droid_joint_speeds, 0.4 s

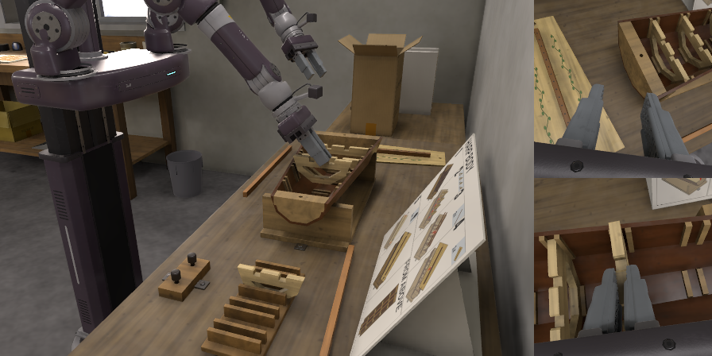R joints -24 37 64 39 -79 12 -86, 609 3 144, 63 5 -78, 8 -100 0, 10. L joints 43 11 50 91 83 42 40, 461 355 268, 65 -31 -69, -43 -90 0, 40. Torso joints 839. Base. Camera 920 -926 516, -40 82 -40, 90 43 -2

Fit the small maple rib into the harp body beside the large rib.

[0.01, -0.01, 0.03, -0.02, -0.02, -0.01, 0.01, 1.00, 0.00, 0.00, 0.00, 0.00, 0.00, 0.00, 0.00, 0.57, 0.000, 0.000, 0.000, 0.000]
